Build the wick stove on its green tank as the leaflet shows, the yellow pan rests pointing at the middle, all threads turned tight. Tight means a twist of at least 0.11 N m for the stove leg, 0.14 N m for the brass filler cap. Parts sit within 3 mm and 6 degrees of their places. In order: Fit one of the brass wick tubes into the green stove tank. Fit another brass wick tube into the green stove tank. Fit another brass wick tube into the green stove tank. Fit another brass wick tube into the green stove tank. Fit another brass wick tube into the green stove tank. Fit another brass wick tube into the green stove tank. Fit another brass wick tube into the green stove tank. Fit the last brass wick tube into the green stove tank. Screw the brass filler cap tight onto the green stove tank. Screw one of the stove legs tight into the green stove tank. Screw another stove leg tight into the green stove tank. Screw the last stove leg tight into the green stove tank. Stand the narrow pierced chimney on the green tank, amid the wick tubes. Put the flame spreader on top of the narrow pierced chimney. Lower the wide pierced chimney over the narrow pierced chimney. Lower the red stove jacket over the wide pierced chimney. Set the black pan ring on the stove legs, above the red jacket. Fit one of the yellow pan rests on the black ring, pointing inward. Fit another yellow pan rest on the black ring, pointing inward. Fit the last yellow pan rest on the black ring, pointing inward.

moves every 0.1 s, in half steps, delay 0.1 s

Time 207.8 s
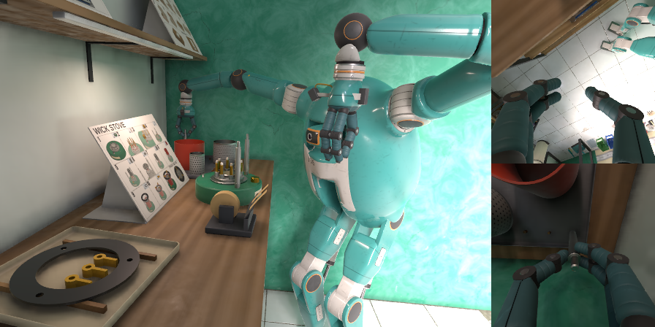C514 R423561649497600500400497500007t500486645i512510646m488511646e494492621 L550532411500600500567500574035t500527645i512475646m488475647e621479392

R505472496500498500500m500491497
R516464489500496500500
R528464481500488500500t500513494i500491496m500490496
R541476471501474498500t500515493i500489495m500488495
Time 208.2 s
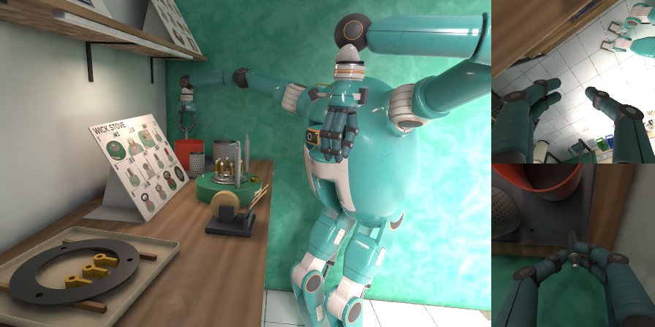C514 R426554647497600500400497496007t500486645i512510646m488511646e500490626 L549532411500600500567500574035t500527645i512475646m488475647e621479392

R548486464501464498500
R549492460500462500500e562500541
R550494458498462499500
R550498458500462497500
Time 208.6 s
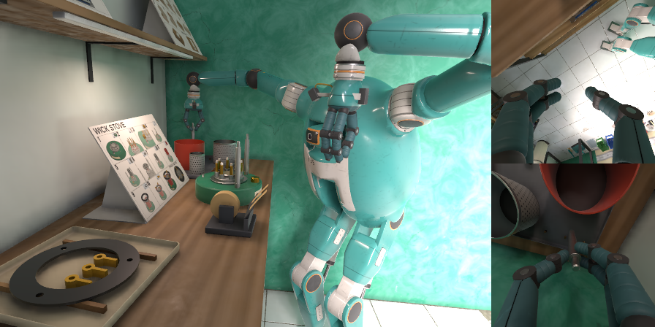C514 R436551640497600501404497471007t500487645i512510646m488511646e511490634 L550532411500600500567500574035t500527645i512475646m488475647e621479392

R549500457500462497500
R549500457498462499500
R547498456498460499500
R544498453498460499500e533510513
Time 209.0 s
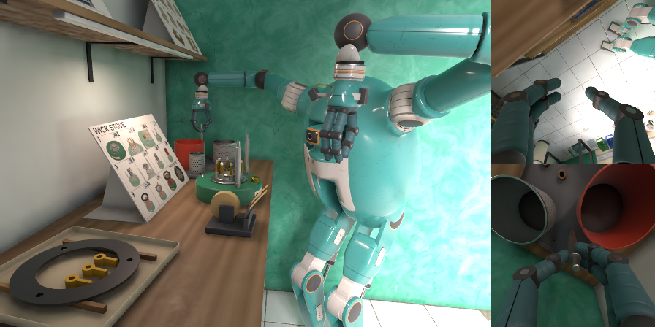C514 R448551629498600500419498441007t500487645i512510646m488511646e524491640 L550532411500600500567500574035t500527645i512475646m488475647e621479392

R542500452500462497500e529512512
R541498451501462498500
R538498451498462499500
R537498450498462499500
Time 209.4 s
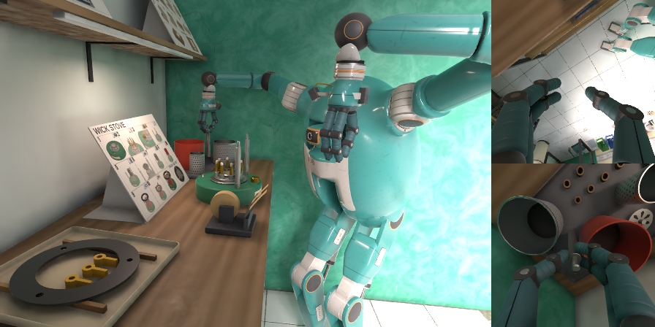C514 R457551618498600500440499420007t500487645i512510646m488511646e530493643 L550532411500600500567500574035t500527645i512475646m488475647e621478392

R533496445498462499500
R530496442500462497500e502506501
R523496452500468497500
R510496475500484500500
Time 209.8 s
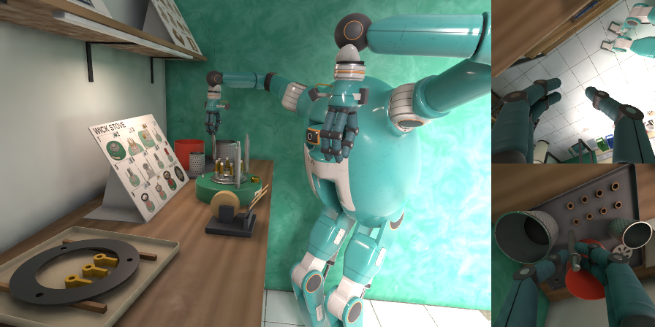C514 R464550607499600500462500408007t500487645i512510646m488511646e531493643 L550532411500600500567500574035t500527645i512475646m488475647e621479392

R502498494
R502500501498500499500
hold
hold
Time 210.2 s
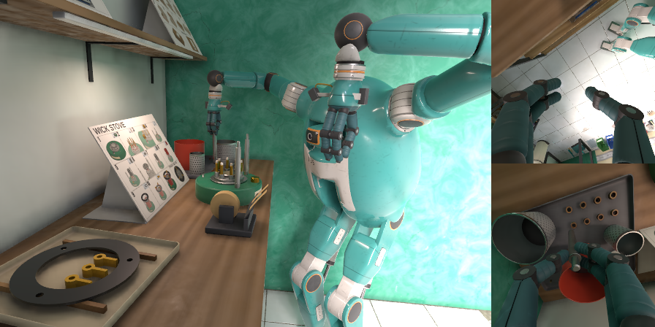C514 R465550606500600500466500406007t500487645i512510646m488511646e531494643 L550532411500600500567500574035t500527645i512475646m488475647e621479392

R507496472500484500500
R513494447500468500500
R515492438500462500500
R514490437500460500500
